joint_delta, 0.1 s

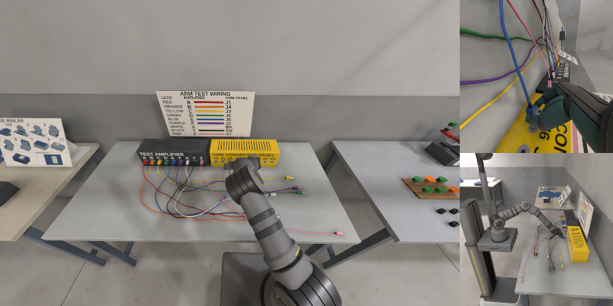R joints -35 65 -39 83 -64 -54 9, 625 175 56, 64 2 -77, -4 100 0, 3, tips 13 29 104, 13 51 105, 6 38 52. Torso joints 583. Base. Camera 22 161 759, 71 2 -70, 3 -100 0

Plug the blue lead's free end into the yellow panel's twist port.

R508511500474490503519498t502509498i501491497m500500500 B500500500
